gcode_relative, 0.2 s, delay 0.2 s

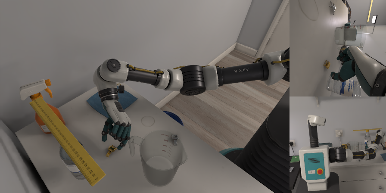R 601 -489 48, 69 21 -70, -25 97 4, 31, tips 15 15 124, 16 78 125, 6 43 75, -10 40 66, -21 39 60. Camera 752 -180 606, -49 -50 -72, -71 70 0

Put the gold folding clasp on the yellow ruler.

G91 G1 X-0.4 Y-1.3 Z-4.1 A0.0 B0.0 C0.0 S25.3
M100 (thumb) -0.1 2.6 0.0
